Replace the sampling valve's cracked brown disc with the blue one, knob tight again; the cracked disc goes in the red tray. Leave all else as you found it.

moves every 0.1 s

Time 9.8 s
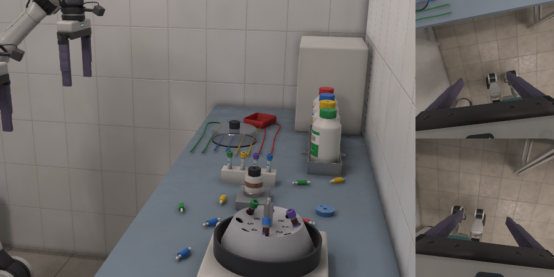C518 R370603566500600500479500402128e332548502 L404585649500600500479500402128e369531714

hold
B503500501
B511500503
B523500507
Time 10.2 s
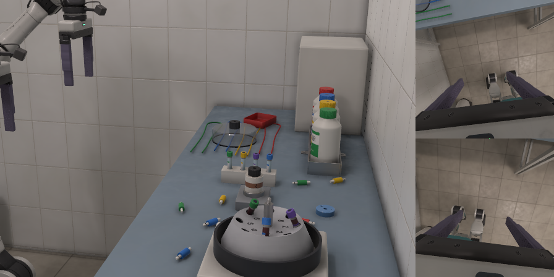C518 R373603566500600500480500402128e335548501 L407584649500600500480500402128e371531714

B534500510
B544501513
B552501516
B558501518
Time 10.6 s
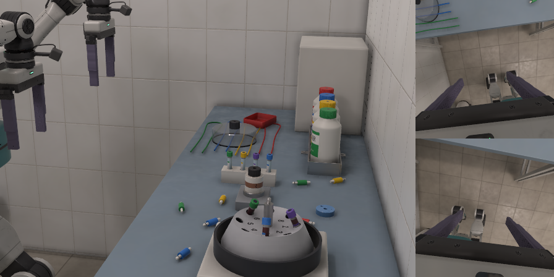C518 R396603565500600500484500401128e357548500 L425585650500600500484500401128e385531714

B562501519
B565501519
B566501520
B564501520
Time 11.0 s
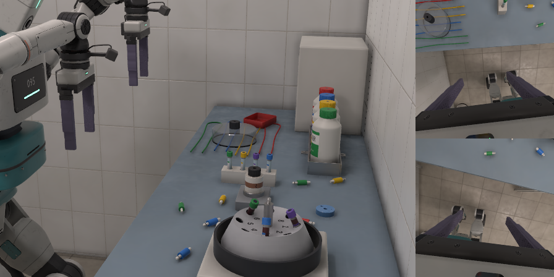C518 R428603566500600500490500400128e392548498 L452585653500600500490500400128e407531714

B559501518
B554501516
B547501514
B538501512
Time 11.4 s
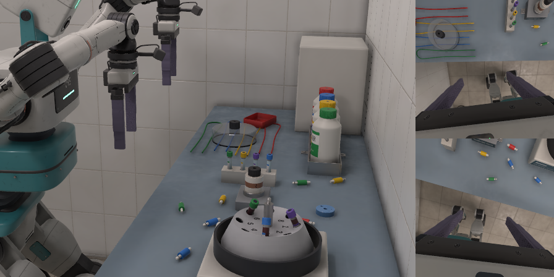C518 R453603568500600500495500400128e423548499 L473585656500600500495500400128e426531715

B527500509
B516500505
B507500500
B507500491
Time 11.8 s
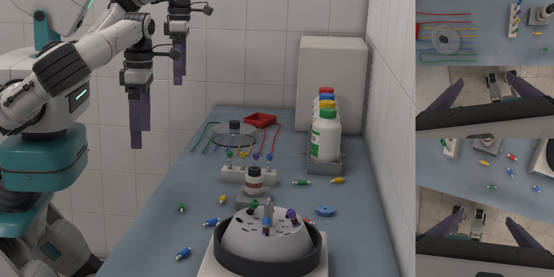C518 R459603569500600500496500400128e433548500 L479585657500600500496500400128e433531715

B515499477
B526499462
L503501498 B536499449
R500501499 B543498439
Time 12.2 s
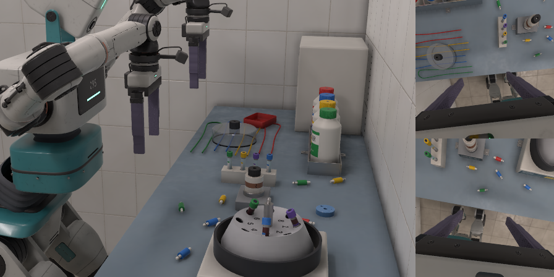C518 R465603558500600500483500401128e430548493 L496585642500600500483500401128e453531708

R500500499 B547497433
B549497430
B548497430
B545497434
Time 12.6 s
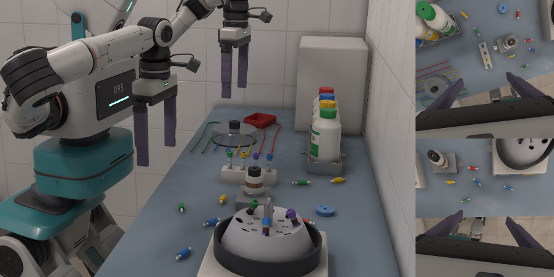C518 R472603537500600500463500407128e425548482 L520585613500600500463500407128e493531686

B539498442
B532498453
B523499467
L499500501 B512500481
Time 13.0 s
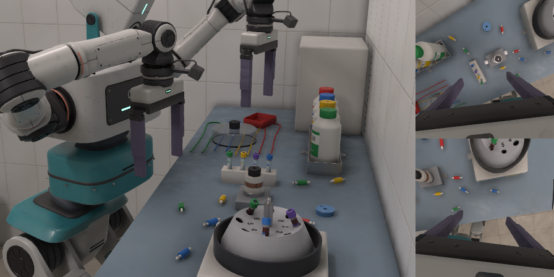C518 R474603523500600501451500413128e419548474 L532585593500600500451500413128e517531667

hold
R500499502 L499499503
R500500501
hold
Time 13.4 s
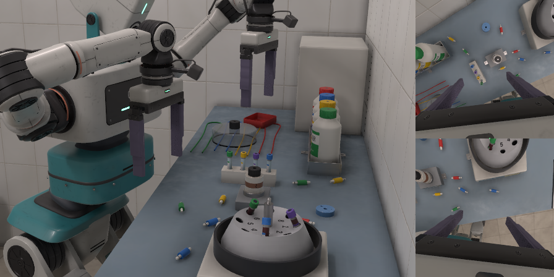C518 R474603524500600500451500413128e419548474 L531585593500600500451500413128e518531666

L500500499
hold
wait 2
R500496500e500496500 L500496500e500496500
R500488500e500488500 L500488500e500488500
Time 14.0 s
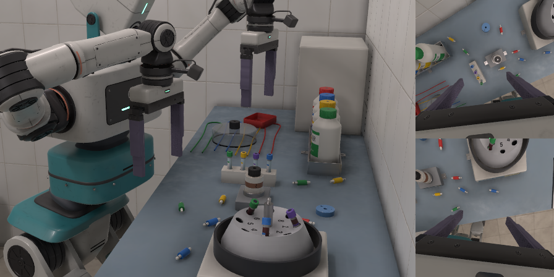C518 R474602524500600500451500413128e419547474 L532584593500600500451500413128e518530666

R500480500e500481500 L500480500e500481500
R500475500e500478501 L500475500e499478500
R500476500e500478501 L500476500e499479499
R500479500e500480500 L500479500e500480500
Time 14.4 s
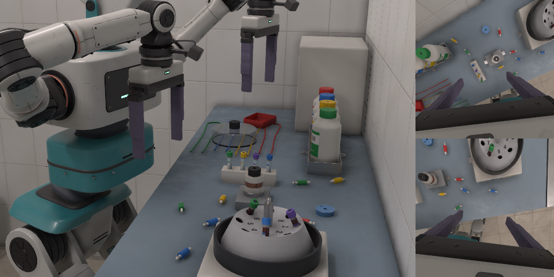C518 R474592524500600500451500413128e419538474 L532574593500600500451500413128e518521665

R500484500e500481499 L500484500e501481501
R500492500e500487499 L500492500e501487502
hold
hold
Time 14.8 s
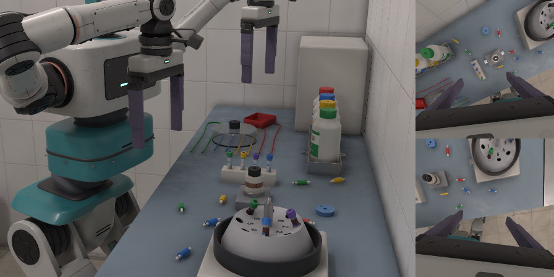C518 R474588524500600500451500413128e419533474 L532570593500600500451500413128e518516666

hold
hold
hold
Re505507498
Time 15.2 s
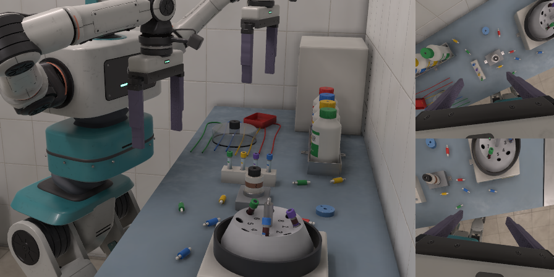C518 R474588524500600500451500413128e419533474 L532570593500600500451500413128e518516666

Re509516495
Re511520494
Re513521495
Re513521496
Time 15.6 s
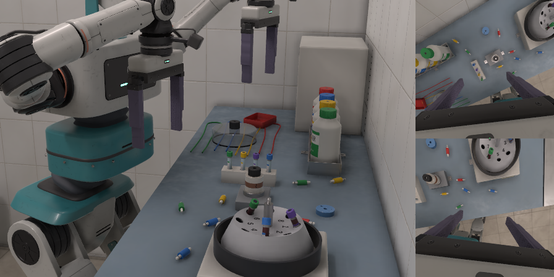C518 R474588524500600500451500413128e423541472 L532570593500600500451500413128e518516666

R500500500500500500462e513520498 L500500501500500500460
R504502504500505500500e514514501 L501505504500500500460
R509504509500512500500 L502511509500500500460
R515506514500523500500 L505521518
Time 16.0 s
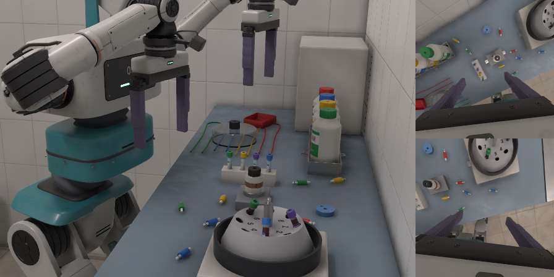C518 R477589526500600500440500420124e429546472 L532573596500600500451500413105e518517668

R519508518500533500500 L507530525500500500460
R521510520500540500500 L508537530500500500470e503521531
R522510520500545500500 L508540533e501524533
R521509519500547499500 L508541534e499528533
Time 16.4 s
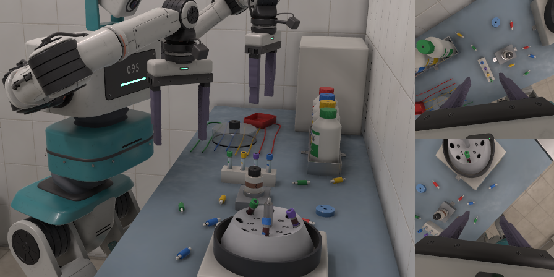C518 R486593535499600500404499471090e438542477 L536590609500600500451500413073e520526681

R519509518500548499500 L508542534e498531532
R518508517500548499500 L508540533e496531529
R517507516500548499500 L508538531e496535527
R517507516501548500500 L507532526e496533523
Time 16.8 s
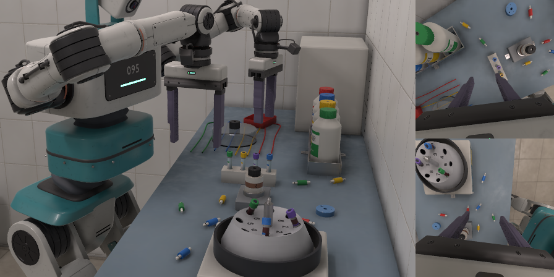C518 R494597542500600499409500542090e445538484 L539607623500600500451500413064e519541694

R517507516501548500500 L505526521
R516507515500548499500 L504519516
R515507514500547499500e510489516 L503513511
R516507515500547499500e510489517 L501506506
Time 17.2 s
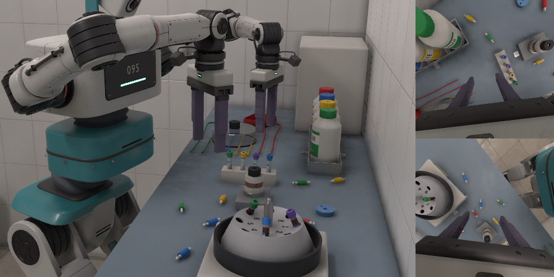C518 R501600548500600500459500591090e451534491 L541615629500600500451500413064e516550700

R516507515500548500500e511490519 L500502502
R516507515500548500500 L500500500
R516507515500548499500
R516507515500548499500
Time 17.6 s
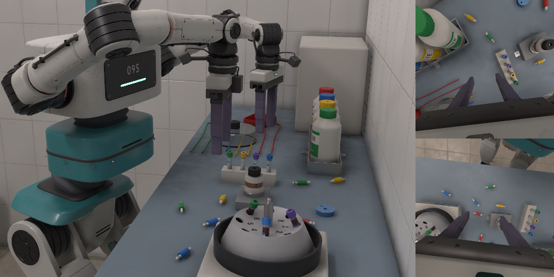C518 R508603555500600500531501595090e456530500 L541615629500600500451500413064e516550700

R516507515500548500500
R517508516500547500500
R517508517500547499500
R518508517500548499500
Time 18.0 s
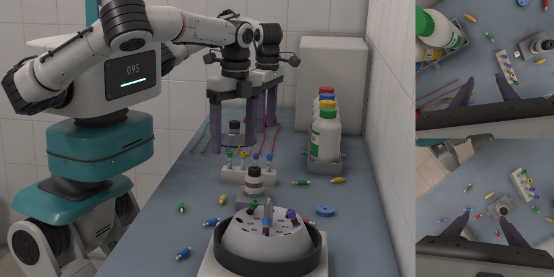C518 R516607562500600500586501551090e462528510 L541615629500600500451500413064e516550700

R519508518500548500500
R520509518500545500500
R520510518500542499500
R518510517500536499500
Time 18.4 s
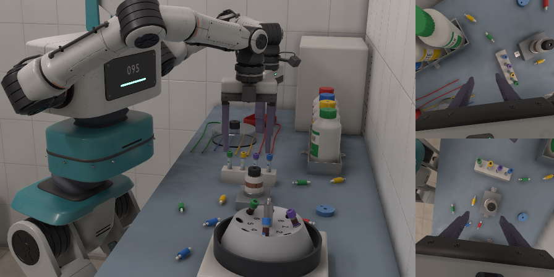C518 R524611570499600500599501487090e467528522 L541615629500600500451500413064e516550700

R516510515500529499500
R512510511500521500500e505501521
R508508508500515500500e504502514
R505504504500508499500
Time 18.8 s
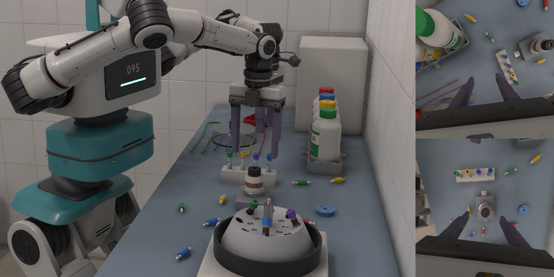C518 R529615574499600500591500458090e470530531 L541615629500600500451500413064e516550700

hold
R500501500
hold
hold
R500505499500501500464
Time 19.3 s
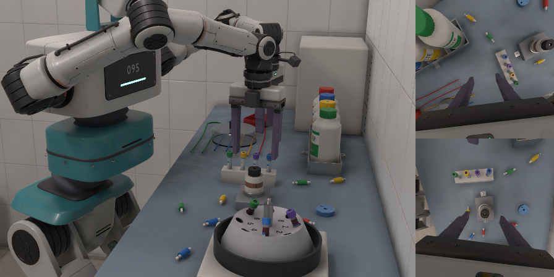C518 R529615574500600500591500458090e471530531 L541615629500600500451500413064e516550700

R500511498
R499516499
R499518499
R500517500
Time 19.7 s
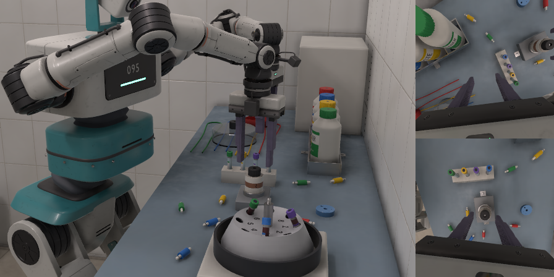C518 R529621574500600500590500457054e472533530 L541615629500600500451500413064e516550700

R500515500
R500512500
R500508500
R500504500
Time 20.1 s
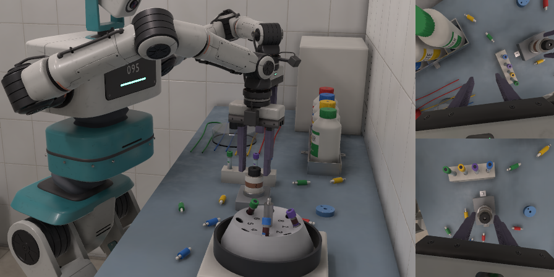C518 R529627574500600500590500457054e473535530 L541615629500600500451500413064e516550700

hold
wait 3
R500500500500500500460
R500500500500500500460
R500500500500500500460
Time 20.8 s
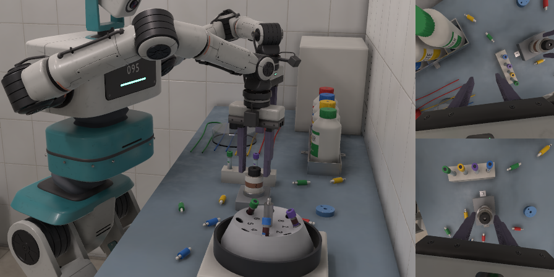C518 R529627574500600500590500457053e473535530 L541615629500600500451500413064e516550700

R500500500500500500460
R500500500500500500469
hold
R500500500500491500500
